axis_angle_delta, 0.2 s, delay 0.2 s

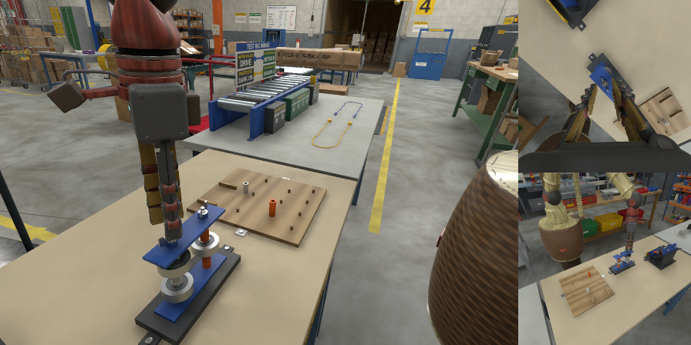R 448 477 168, 1 1 -100, 96 -30 1, 32. Base. Camera 145 611 396, 63 -63 -45, -70 -72 3

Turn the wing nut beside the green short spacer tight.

position: -0.1 0.0 6.0; rotation: -0.71 0.70 0.03 0.2; gripper: 6.0
base: 0.0 0.0 0.0
